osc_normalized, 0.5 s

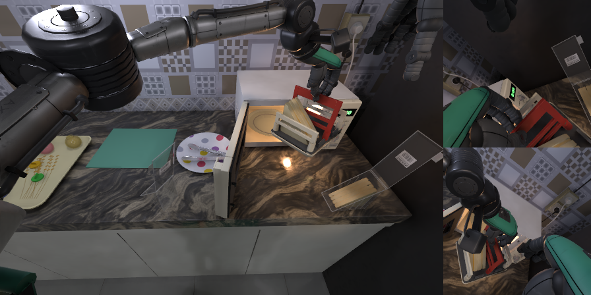R 429 -205 503, 0 0 -100, 100 0 0, 96, tips 15 -12 123, 21 106 124, 4 106 125, -13 107 122, -28 104 102. L 560 -169 365, 6 -11 -99, -53 84 -12, 0, tips 16 -45 123, 21 -60 124, 4 -56 125, -12 -53 121, -28 -57 109. Base. Head 8 43. Camera 85 11 598, 72 11 -68, 15 -99 0

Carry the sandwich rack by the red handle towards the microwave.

[0.000, 0.000, 0.000, 0.000, 0.000, 0.000, -1.00, 0.000, 0.000, 0.000, 0.000, 0.000, 0.000, 0.000, 0.000, 0.000, 0.000, 0.000, 0.000, 0.000, 0.000, 0.000, 0.003, 0.001, -0.589, 0.000, 0.000, 0.000, 1.00, 0.000, 0.000, 0.000, 0.000, 0.000, 0.000, 0.000, 0.000, 0.000, 0.000, 0.000, 0.000, 0.000, 0.000, 0.000, 0.000, 0.000, 0.000, 0.000, 0.000]
